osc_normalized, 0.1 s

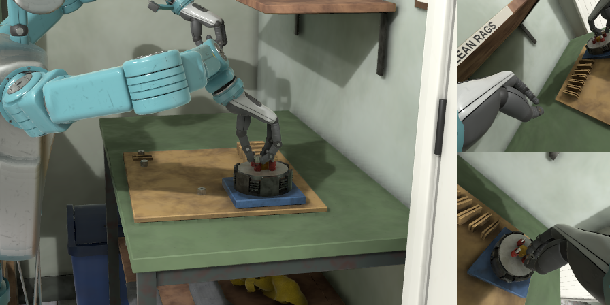R 547 -310 104, 0 1 -100, 93 -38 -1, 8, tips 15 36 124, 24 58 125, 6 60 125. L 641 114 235, 13 -12 -98, -73 66 -18, 1, tips 16 -35 124, 16 -59 125, 7 -43 74. Base. Camera -154 -1614 561, 42 86 -29, 90 -44 1

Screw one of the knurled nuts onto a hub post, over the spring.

[0.003, 0.003, 0.000, 0.001, 0.000, -0.182, 1.00, 0.000, 0.000, 0.000, 0.000, 0.000, 0.000, 0.000, 0.000, 0.000, 0.000, 0.000, 0.000, 0.000, 0.000, 0.000, 0.97, 0.000, 0.000, 0.000, 0.000, 0.000, 0.000, 0.000, 0.000, 0.000, 0.000, 0.000, 0.000]
